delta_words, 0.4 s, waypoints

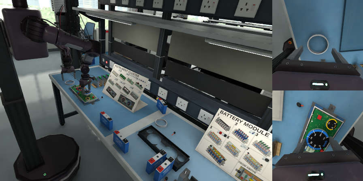R -375 698 1193, 1 100 -1, -32 -1 -95, 79. L -617 708 1434, 0 100 0, 85 0 52, 101. Base. Camera 764, 4 48 88, 100 -9 0

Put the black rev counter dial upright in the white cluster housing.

R down 18 tipaway 1 close 10 L right 0 tipaway 0 B500500500
